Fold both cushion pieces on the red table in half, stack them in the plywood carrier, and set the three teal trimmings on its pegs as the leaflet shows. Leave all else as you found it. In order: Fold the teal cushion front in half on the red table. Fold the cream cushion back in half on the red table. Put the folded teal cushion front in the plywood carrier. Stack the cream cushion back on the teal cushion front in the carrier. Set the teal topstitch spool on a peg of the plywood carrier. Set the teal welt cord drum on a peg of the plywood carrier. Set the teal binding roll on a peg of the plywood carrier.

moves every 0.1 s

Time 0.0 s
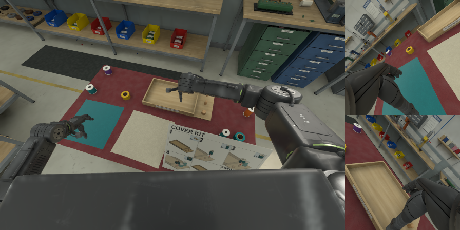C561 R511638363500600500498500600081t513490603i518589604m503590605r489590602l476588586e578579305 L392650316500600500503500400080t513510603i518411604m503411605r489410602l476412586e392597218 E499561

R501499499 L501499499
B500502499
B498507498
B496514495
B495521493
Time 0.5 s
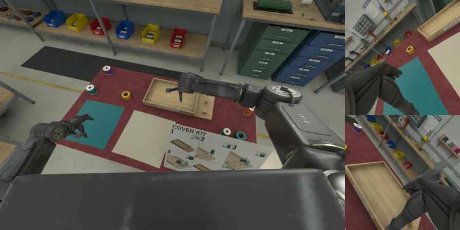C561 R510638362500600500498500600081t513490603i518589604m503590605r489590602l476588586e578579305 L392650315500600500503500400080t513510603i518411604m503411605r489410602l476412586e392597218 E499561

B493528490
B492534488
B490540486
B489545485
B488550483
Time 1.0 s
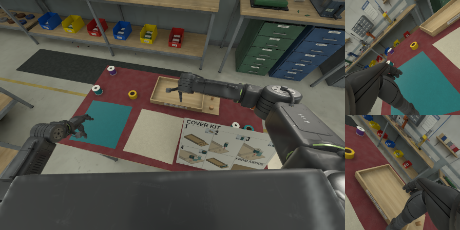C561 R511638363500600500498500600081t513490603i518589604m503590605r489590602l476588586e580579306 L392650315500600500503500400080t513510603i518411604m503411605r489410602l476412586e395597218 E499561

B488554481
B487557480
B486560480
B485562479
B485562478
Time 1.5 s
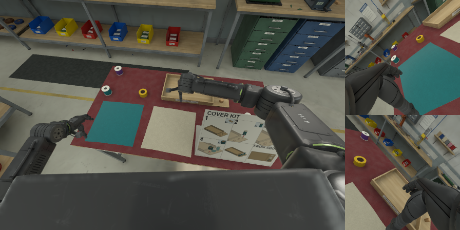C561 R511638363500600500498500600081t513490603i518589604m503590605r489590602l476588586e581579307 L392650316500600500503500400080t513510603i518411604m503411605r489410602l476412586e396597218 E499561

B486562478
B486562479
B486561479
B486559480
B487556481
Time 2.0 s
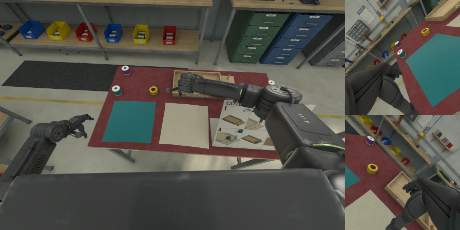C561 R511638363500600500498500600081t513490603i518589604m503590605r489590602l476588586e581579306 L393650316500600500503500400080t513510603i518411604m503411605r489410602l476412586e396597219 E499561

B488552482
B488547483
B489542485
B491536488
B493531490
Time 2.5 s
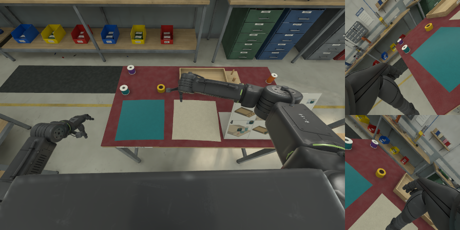C561 R511638363500600500498500600081t513490603i518589604m503590605r489590602l476588586e581579306 L393650316500600500503500400080t513510603i518411604m503411605r489410602l476412586e395597219 E499561

B494524492
B496518493
B498511496
hold
hold
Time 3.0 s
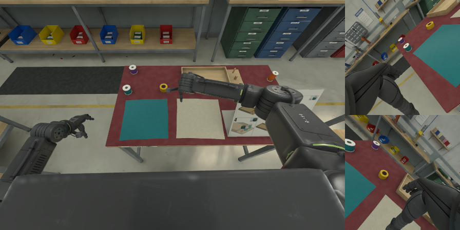C561 R512638363500600500498500600081t513490603i518589604m503590605r489590602l476588586e580579305 L393650316500600500503500400080t513510603i518411604m503411605r489410602l476412586e393597218 E499561

hold
hold
hold
hold
R500502499 L500502499
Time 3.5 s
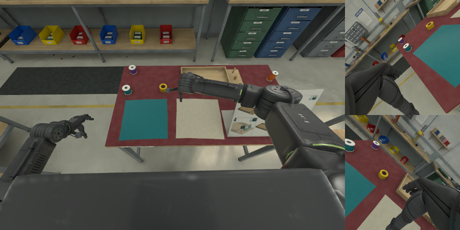C561 R511638363500600500498500600081t513490603i518589604m503590605r489590602l476588586e579579305 L392650316500600500503500400080t513510603i518411604m503411605r489410602l476412586e393597218 E499561

R502508499e500508500 L502507499e500509501
R502516499e500517500 L502515499e500518501
R502525499e499525500 L502524499e500525501
R501531499e498529499 L501531499e501528502
R500530499e498529499 L501531499e501528502
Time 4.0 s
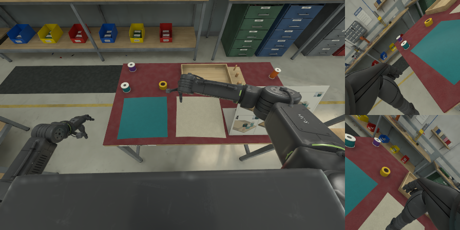C561 R511640363500600500498500600081t513490603i518589604m503590605r489590602l476588586e578579305 L392652316500600500503500400080t513510603i518411604m503411605r489410602l476412586e393596218 E499561

R501528499e499528500 L501528499e501528501
R501526499e499527500 L501526499e500527501
R502525499e500526500 L501524499e500527501
R501525499e500526500 L501524499e500526501
R501523499e500525501 L501522499e499525501
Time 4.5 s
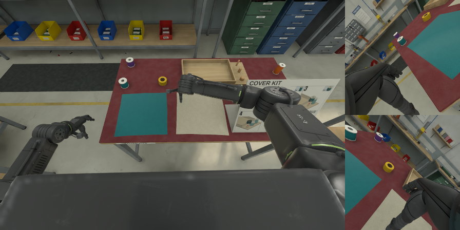C561 R511640363500600500498500600081t513490603i518589604m503590605r489590602l476588586e578580305 L393652316500600500503500400080t513510603i518411604m503411605r489410602l476412586e393598218 E499561

R501518499e501522502 L501517499e498523501
L501510499
hold
L501500499
hold
hold
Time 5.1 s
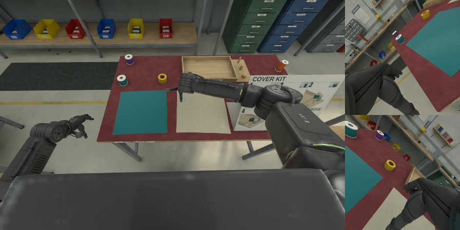C561 R511638363500600500498500600081t513490603i518589604m503590605r489590602l476588586e578579305 L393650316500600500503500400080t513510603i518411604m503411605r489410602l476412586e392597218 E499561

hold
E490494
E468480
E445464
E435457
E447465
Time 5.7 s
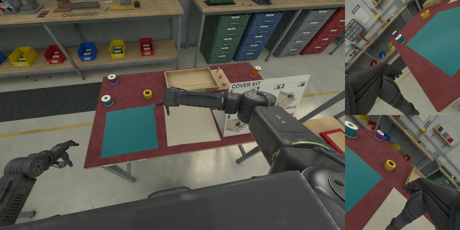C554 R487640360500600500479500598081t513490603i518589604m503590605r489590602l476588586e564581316 L380652293500600500521500402080t513510603i518411604m503411605r489410602l476412586e397599197 E488554

hold
hold
hold
hold
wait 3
L502499501
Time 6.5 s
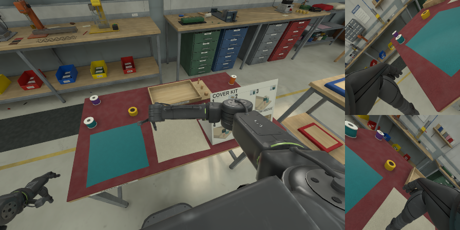C550 R473642357500600500469500595081t513490603i518589604m503590605r489590602l476588586e555583321 L374654278500600500531500405080t513510603i518411604m503411605r489410602l476412586e402600185 E482550

L505499506501501499500
L512499515502501498500e495503511
L521498527503502496500e492503518
L530496538504504495500e488504526
L538494547504505494500e486503534
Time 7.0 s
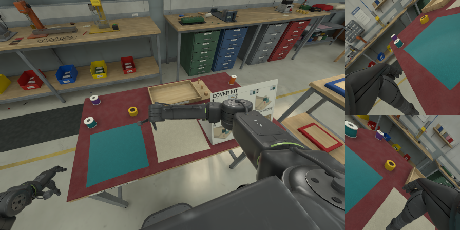C550 R474641357500600500469500595081t513490603i518589604m503590605r489590602l476588586e555583322 L379653286504600502529501404080t513510603i518411604m503411605r489410602l476412586e399601190 E482550

L545491552505506494500e483501540
L549488555504506494500e481497545
L550486553504507494500e479492548
L549485549503506496500e478487550
L544485543502506497500e477480550
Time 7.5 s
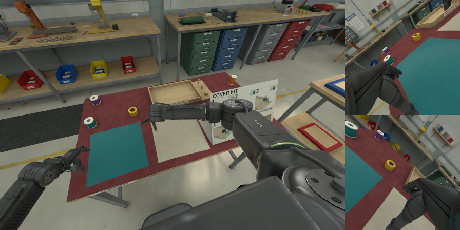C550 R474642357500600500469500595081t513490603i518589604m503590605r489590602l476588586e555583321 L399649309512599507521504402080t513510603i518411604m503411605r489410602l476412586e392600208 E482550

L536486535500504499500e477475548
L526488527499502501500e478469544
L514490519498500503500e479465539
L502492513498497505500e481462533
L492494507498495505500e483462526
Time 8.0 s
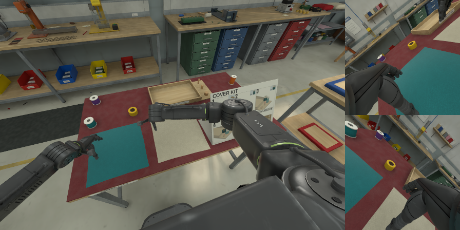C550 R474642357500600500469500595081t513490603i518589604m503590605r489590602l476588586e555583321 L409645320510599505518503402080t513510603i518411604m503411605r489410602l476412586e382588226 E482550

L484495502498494506500e485462520
L478495498498493505500e487464515
L476495496498492505500e490469510
L475496494499492505500e492474506
L478496494499493504500e494478504
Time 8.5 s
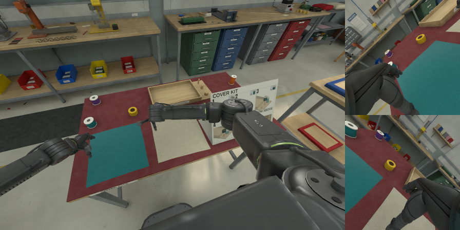C550 R474642357500600500469500595081t513490603i518589604m503590605r489590602l476588586e555583321 L400643320502600503528502404080t513510603i518411604m503411605r489410602l476412586e377573231 E482550

L483497495499494503500e496484503
L489497496e498490503
hold
hold
hold
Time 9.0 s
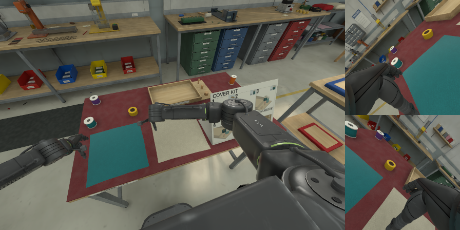C550 R474642357500600500469500595081t513490603i518589604m503590605r489590602l476588586e555583321 L395642319500600502533502406080t513510603i518411604m503411605r489410602l476412586e376568232 E482550

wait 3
L502499499
hold
hold
L502499499
hold
hold
R498499497
R486500490499499501500e487495503
R467500476498498502500e470486507 L501499499
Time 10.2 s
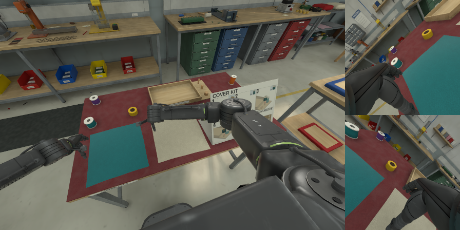C550 R471642355500600499468501595081t513490603i518589604m503590605r489590602l476588586e554582321 L395642319499600502533502406080t513510603i518411604m503411605r489410602l476412586e376569232 E482550

R449500461499497503500e450476509
R442501454e437465508
R450501457502499500500e435460504
R465500469504500498500e443465499
R481499482e462476497
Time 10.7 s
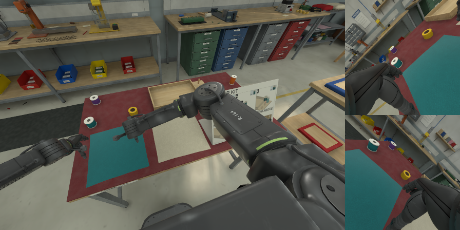C550 R451642339499600501466499594081t513490603i518589604m503590605r489590602l476588586e531569324 L395642319500600502533502406080t513510603i518411604m503411605r489410602l476412586e376569232 E482550

Re482486498
R499499497501500500500
hold
hold
hold
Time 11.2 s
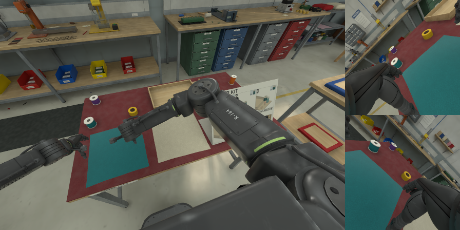C550 R449642338499600502467497594081t513490603i518589604m503590605r489590602l476588586e526566323 L395642319500600502533502406080t513510603i518411604m503411605r489410602l476412586e376569232 E482550

hold
hold
R503499499
hold
hold
hold
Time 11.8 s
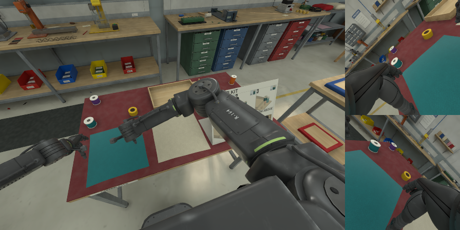C550 R450642338499600502466497594081t513490603i518589604m503590605r489590602l476588586e527566323 L395642319500600502533502406080t513510603i518411604m503411605r489410602l476412586e376569232 E482550

R502503499t500501500i500499500m500499500r500499500l500499500 L501503499t500499500i500501500m500501500r500501500l500501500
R502508498t500506501i500494501m500493500r500493500l500495503 L501508499t500494501i500506501m500507500r500507500l500505503
R502512498t500511501i500488501m500488500r500488500l500492504 L502512498t500489501i500512501m500512500r500512500l500508504
R502513498t500515501i500486501m500488500r500488500 L502513498t500485501i500514501m500512500r500512500
R502513498t500513500i500488500m500488500r500488500l501493503 L502513498t500487500i500512500m500512500r500512500l501507503
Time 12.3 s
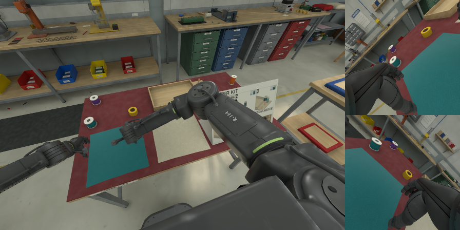C550 R450646338499600502466498594061t513502605i518575606m503577605r490577602l476580590e526568323 L395646319500600502533502406061t513498605i518425606m503423605r490422602l476420590e376570232 E482550

R502513498t500512500i500489500m500488500r500488500l501492502 L502513499t500488500i500511500m500512500r500512500l501508502
R502513498t500506500i500490500m500488500r500489500l500490502 L501513499t500494500i500510500m500512500r500511500l500510502
R502514498t500511500i500496500m500497500r500494500l500491501 L501512499t500489500i500504500m500503500r500506500l500509501
R502513499t500501500i500499500m500499500r500499500l500498500 L501512498t500499500i500501500m500501500r500501500l500502500
R501512499500501500500t500503500i500497500m500498500r500498500l500496500 L501512498t500497500i500503500m500502500r500502500l500504500
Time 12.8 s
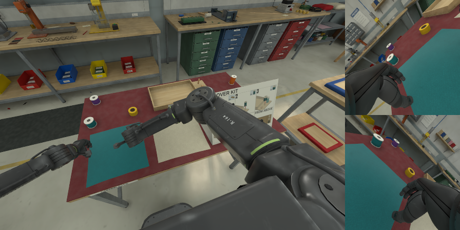C550 R450652337499600502466498594040t513514605i518566606m503567605r490566602l477569592e526572321 L395652318500600502533502406040t513486605i518434606m503433605r490433602l477431592e377573233 E482550

R501511498t501515497i500489498m500493499e495507496 L502511499501500501500t501485497i500511498m500507499
R501511499t500501500i500499500m500498500l500499500e495506496 L502511499t500499500i500501500m500502500l500501500
R502511498i500502500l500499500e496505497 L501511499i500498500l500501500
R502513499 L501512498
R502514499 L502513498
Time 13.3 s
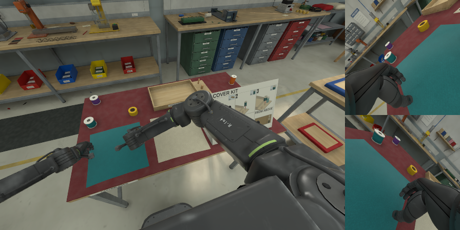C550 R450657337500600502467498594036t513515605i518564605m503565605r490564602l477566592e524575320 L395657318499600503533503406036t513485605i518436605m503436605r490435602l477434592e379576234 E482550

R501513499e500514494 L502514499
R501512499500500501500e502516494 L501513500
R501512499e502516494 L501512499
R502512499m500499500e500513494 L501511499
R502511499 L502510499
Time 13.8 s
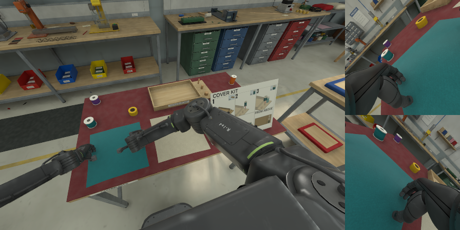C550 R450663337499600502467498594037t513515605i518564605m503564605r490564602l477566592e524581318 L395663318499600503533503406037t513485605i518436605m503435605r490435602l477434592e380579235 E482550

R501507499 L501507500
hold
hold
L501499499
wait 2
R501501500 L501500499
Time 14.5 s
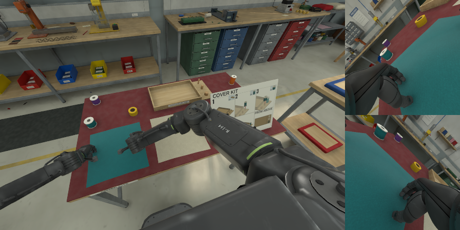C550 R450665337499600502467498594037t513515605i518564605m503564605r490564602l477566592e524582317 L395665318499600503533503406037t513485605i518436605m503435605r490435602l477434592e381580236 E482550

R501503500 L501503499
R501505499 L501505500
R502506499 L501507500
R501507499
hold
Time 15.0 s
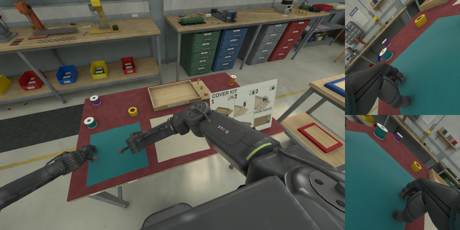C550 R450666338499600502467498594036t513516604i518564605m503564605r490564602l477566592e523583317 L395666319499600503533503406036t512485604i518436605m503435605r490435602l477434592e380581237 E482550

R501506500t500504500i500495500m500495500r500495500l500496500 Lt500496500i500505500m500505500r500505500l500504500
R501506501 L500506500
Ri500495500m500495500r500495500l500496500 Li500505500m500505500r500505500l500504500
Ri500495500m500495500r500495500l500495500 Li500505500m500505500r500505500l500504500
Ri500495500m500495500r500495500l500495500 Lt501496500i500505500m500505500r500505500l500505500
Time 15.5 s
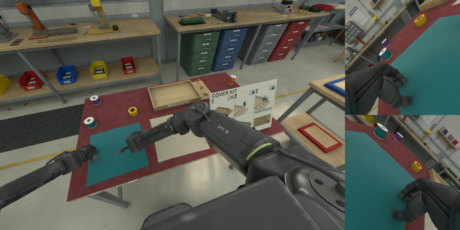C550 R449666338499600502467498594029t512516604i518557605m503558605r490557602l477560592e523583317 L395666319499600502533502406029t512484604i518443605m503441605r490442602l477439592e380581238 E482550

R501507501t500501500i500495500m500495500r500495500l500495500 L500505500t501499500i500505500m500505500r500505500l500505500
Rt500499500i500495500m500494500r500494500l500495500 Lt501500500i500505500m500506500r500505500l500505500
R501506500i500495500m500494500r500495500l500495500 Li500506500m500506500r500505500l500505500
Rt500501500i500494500m500494500r500494500l500494500 L500506500i500506500m500506500r500505500l500505500
Ri500494500m500500499r500494500l500494500 Li500507500m500506500r500505500l500505500
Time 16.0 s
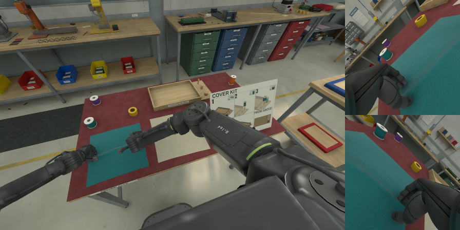C550 R449665338499600502467498594026t512513604i518552606m503552606r490549602l476552592e523583317 L395666319499600503533503406026t512487604i518448606m503448606r490450602l477447592e380581237 E482550

Rt500502500i500493499r500494500l500494500 Li500507499m500506499r500505500l500506500
Rt500507499i500495498m500498499l501495500 L501506498i500503499m500506499r500505500l500506500
Rt501517497i499490496m500494499 Lm500506499r500506500l500506500
Rt502526494i499486494m500492498 Lm500505500r500506500l500506500
Rt503526493i499489495m500493498 Lm500505500r500506500l500506500
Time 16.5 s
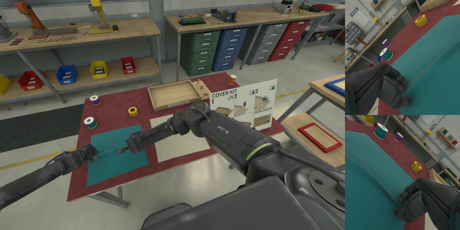C550 R450666338499600502467498594005t513526602i517541602m503547603r490544602l477546592e523584317 L395665319499600503533503406020t512486604i518448606m503457605r489458603l476456592e380581237 E482550

Rt502521493i500492497m500495498r500498500l500498500 Lm500504500l500505500
R501505501t502516495i500492498m500495499r500497500l500497500 Lt500496500r500501500l501502500
Rt502516495r500497500l500496500 Lt501486499i499508498m500502499
Rt502517494i499491497m500496500r500497500l500496500 Lt502476496i499513496m500504498
R501506499t501519493i498489496m501496499r500497500l500496500 Lt503470492i499516494m501506497r500501500l500501500
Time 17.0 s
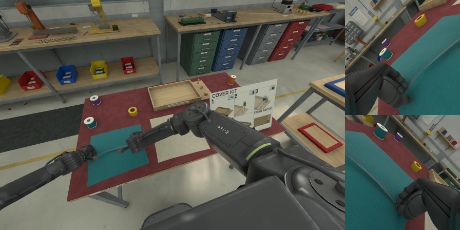C550 R450666338499600502467497594000t514528603i519540604m503542603r490540602l477542592e523584317 L395666319499600502533502406005t513478604i517458603m503462604r489460603l477459592e380581237 E482550

Rt501519493m501495499 Lt503471491i500512495m501506497
Rt501520493i497488496 Li500508497m501506498
Rt502521492m500495499
Ri499487494 Lt502480492
Rt502524490i498487493m500494498 Lt502479492i497508497
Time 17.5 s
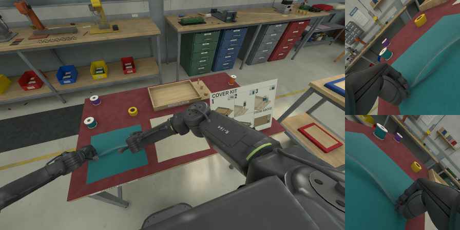C550 R449666338498600502467497594000t513527604i517539604m504539604r490539602l477539592e523584317 L395666319499600503533503406000t513473603i519462603m505464604r489461603l477460592e380581237 E482550

Rm500494498 Lt502478492i497508497
Rt503524491 Li497509496
Li499510496
Ri498486493
Lt502476491
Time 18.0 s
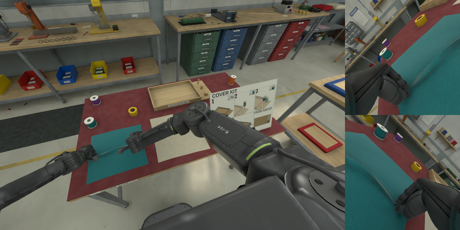C550 R449666338499600502467497594000t513528604i518539605m502538604r490539602l477539592e523584317 L395666319499600503533503406000t513473604i518462604m505463604r489461603l477460592e380581237 E482550

Li497510495
Rt503524490
Rt503525490m502494498 Li498511495
hold
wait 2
Rm499495497
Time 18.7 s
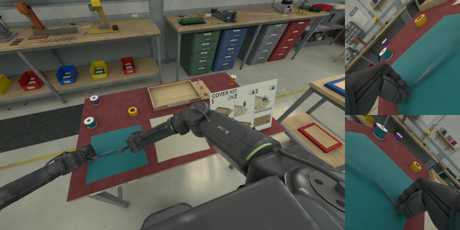C550 R450666338499600503467497594000t513528604i518539605m505537604r490539602l477539592e523584317 L395666319499600503533503406000t513473604i517462604m505463605r489461603l477460592e380581237 E482550

hold
hold
hold
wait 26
R500499502t503523491i497487494 L500497503501500500500t502477491i499510495
R498489505502500500500t502521492i498488494m500496498 L499487507502500501500t501479493i499509496m499504498
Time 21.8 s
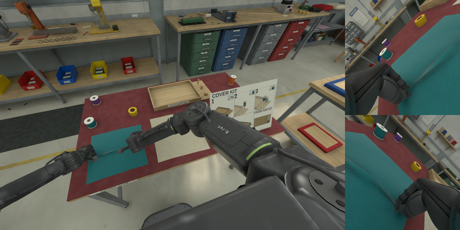C550 R450665338499600502467497595000t513529604i519540605m504537604r490539602l477539592e523583317 L395666319499600503533503406000t514473604i517462604m505463605r489461603l477460592e380581237 E482550

R496477510503500501500t502518494i498489495 L497475511503500501500t501481494i499508496
R496466512504500501500t502517494m501496498 L497464513504500501500t500483494
R496460515504500501500t502516494i499489495e502477510 L497460514504500502500t500483494m501504498
R496459517504500501500t503515495e500475510 L496459518504500502500i497506497
R493460522504500502500i501489495m501496498 L494460522504500502500t500483495
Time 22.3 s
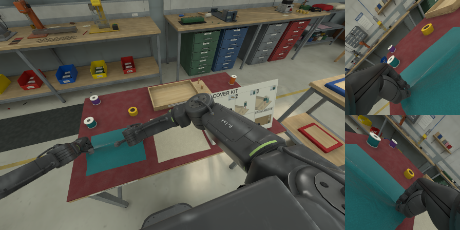C550 R448652343498600507468492594000t512530604i517540605m504538605r490539602l477539592e525576320 L393652324497600508533508406000t514473605i519463604m504462605r489461603l477460592e379576236 E482550

R492460526504500502500t502514495i499490496 L492460526504500501500t500484495
R491460529504500502500 L491460529504500501500
R491460530505500501500 L491460530505500501500m499504498e500485515
R491461531505500501500 L491460530505500502500
R491463529504500501500t501514495 L491462529504500502500t500486495
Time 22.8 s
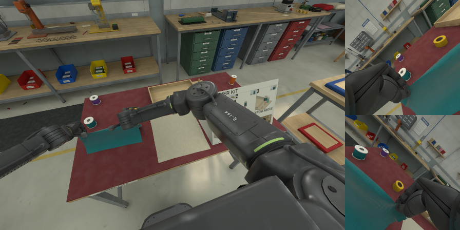C550 R444636355496599513468486594000t513530604i518540605m504538605r490539602l477539592e524567322 L389635336495599514533515407000t514472605i518461604m503462605r489461603l477460592e378570240 E482550

R493470524503500502500e493485501 L493469524503500501500
R495478517i498491496 L495478517503500501500
R498487509502500501500 L498487510
R500493504 L500493504
hold
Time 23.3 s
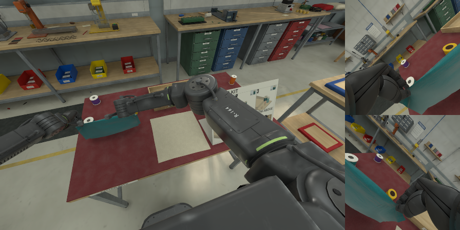C550 R441627363494599516468483593000t512530604i516540605m504538605r490539602l477539592e523562322 L387627344494598517533518407000t514472604i518461604m503462605r489461603l477460592e379567244 E482550

hold
hold
hold
hold
hold
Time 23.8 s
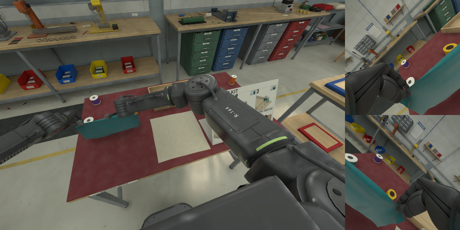C550 R441627363494598517468482593000t512530604i516540605m504538605r490539602l477539592e523562322 L387627344494598517533518407000t514472604i518461604m503462605r489461603l477460592e379567244 E482550

hold
hold
hold
hold
hold
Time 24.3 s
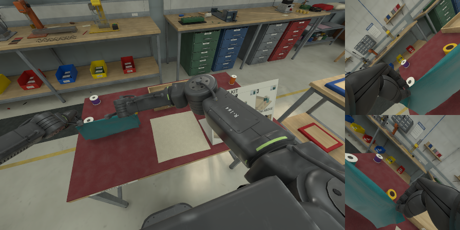C550 R441627363494598517468482593000t512530604i516540605m504538605r490539602l477539592e523562322 L387627344494598517533518407000t514472604i518461604m503462605r489461603l477460592e379567244 E482550

hold
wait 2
R505503488499500500500 L505502488499500500500
R509507476 L509506477
R514512464498500499500 L514512464498500499500
R516515456e511506502 L516516456
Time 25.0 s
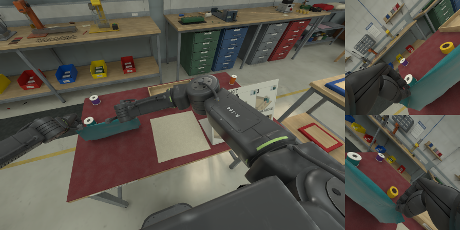C550 R443629357494599515468484593000t512530604i516540605m504538605r490539602l477539592e525563323 L389629338494599516533517407000t514472604i518461604m503462605r489461603l477460592e378567239 E482550

R518519453498500499500e508509501 L517520452498500499500
R517523452e508511500 L517523452498501499500
R517527453497500499500e505516498 L517527453497500499500
R516529455e503519496 L516530455497500499500
R516532457497500499500e502520495 L516532457497500499500
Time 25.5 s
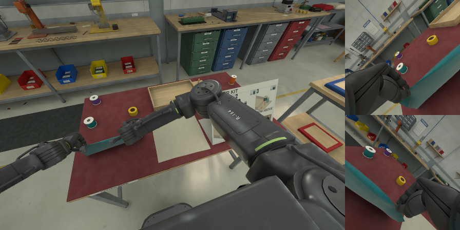C550 R450639337496599513468486594000t512530604i516540605m504538605r490539602l477539592e528569323 L395639319495599513533514407000t514472604i518461604m503462605r489461603l477460592e376569227 E482550

R515533459497500499500 L516534459497500499500
R514534462 L514534462
R512534466498500499500 L513534466498500499500
R511535470498500499500 L511534470
R510534474e497521490 L510534474498500499500
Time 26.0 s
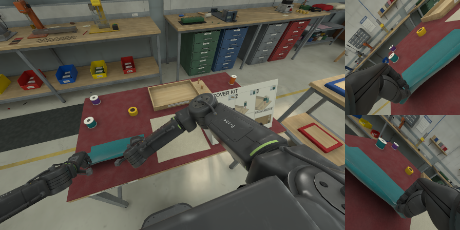C550 R455654322497599510468490594000t512530604i516540605m504538605r490539602l477539592e528579320 L401654303497599510533511406000t514472604i518461604m503462605r489461603l477460592e376574221 E482550

R509531478498500500500e496519490 L509531478
R507526482m500497498l500501500 L507526482i499507497m501503498
R505516488t502509497i501495498m499501499r500503500l500503500 L505516488t499490497i499503499m501499499r500497500l499496500
Rt501502499i502505500m499509500r499509501l499511501 Lt499497499i500493501m500491500r499488501l498490501
R502502498t501496500i502512501m499516502r500512500l499513500 Lt498502500i500487502m500487500r499487500l500486500
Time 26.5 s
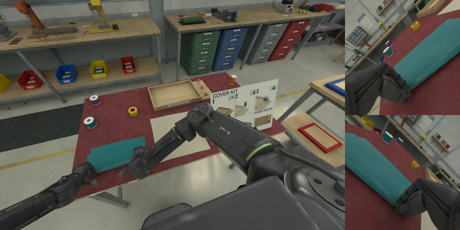C550 R458664315497600508468491594000t512530604i517542605m504541605r489541602l477543592e527585317 L403664297497600509533509406000t514472604i518459605m503459605r489458603l476457592e378578220 E482550

Ri501514501m500514500l500510500 Lt499503500i500487500m500488500r500491500
Rt500495501i501510500m500508500r501507499l501506499 Li500488499m501491500r501494499l501494499
Ri500503500r500504500l501504499 Li500494498m500496500l500497499
Rr500503500 Li500498499
Ll500499500
